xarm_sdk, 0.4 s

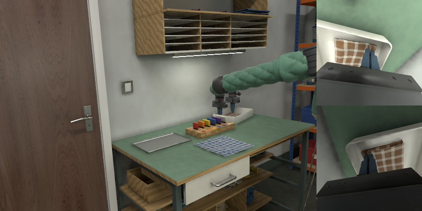R 998 -303 839, 0 0 -100, -97 -23 0, 2. L 951 -93 838, 0 0 -100, 98 22 0, 2. Base. Camera -427 1423 1346, 81 -55 -19, -57 -82 -6
right.set_servo_cartesian([997.7, -302.9, 838.6, -180.0, -0.1, -76.8])
right.set_gripper_position(19)
left.set_servo_cartesian([950.7, -93.2, 838.5, 180.0, 0.1, 102.7])
left.set_gripper_position(19)
base.move(0.0, 0.0, 0.0)

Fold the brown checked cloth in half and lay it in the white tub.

right.set_servo_cartesian([998.0, -303.5, 838.4, -180.0, 0.0, -76.8])
right.set_gripper_position(212)
left.set_gripper_position(212)
